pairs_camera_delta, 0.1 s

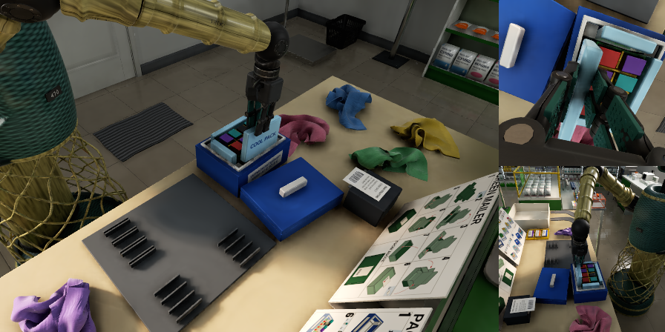R 24 -114 922, -12 76 64, -73 -50 47, 20. Base. Camera 756, 6 -72 -69

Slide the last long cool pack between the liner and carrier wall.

position x=+0 y=+5 z=+6 rotation rx=+0.0 ry=+0.0 rz=-0.1 grip=-10 | base forward=+0 left=+0 turn_left=+0.0
